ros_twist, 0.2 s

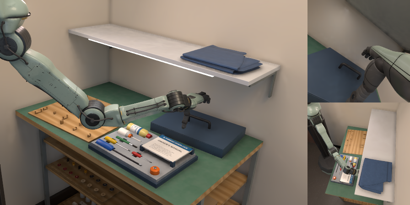R 831 191 936, 30 37 -88, 58 66 47, 115, tips 18 -32 136, 27 145 136, 5 145 137, -16 146 132. Base. Camera 467 -1253 1625, 11 91 -40, 99 -9 6

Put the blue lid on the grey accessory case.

twist: {linear: {x: 0.107, y: 0.126, z: -0.018}, angular: {x: 0.25, y: -0.26, z: 0.07}}
gripper: {position: 0.115}
thumb: {thumb_x: 0.000, thumb_y: 0.000, thumb_z: 0.000}
index: {index_x: 0.000, index_y: 0.000, index_z: 0.000}
middle: {middle_x: 0.000, middle_y: 0.000, middle_z: 0.000}
ring: {ring_x: 0.000, ring_y: 0.000, ring_z: 0.000}
cmd_vel: {linear: {x: 0.000, y: 0.000}, angular: {z: 0.00}}
